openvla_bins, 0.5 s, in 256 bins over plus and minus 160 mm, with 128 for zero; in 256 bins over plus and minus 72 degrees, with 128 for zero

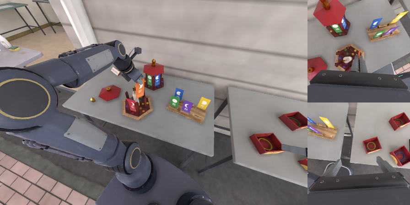R 514 163 376, 8 16 98, 99 12 -10, 110. L -74 -113 612, 34 34 88, 65 59 -48, 2. Camera 674, 0 -63 -78

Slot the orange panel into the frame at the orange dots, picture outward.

128 128 128 128 128 128 255 129 137 138 128 127 127 0
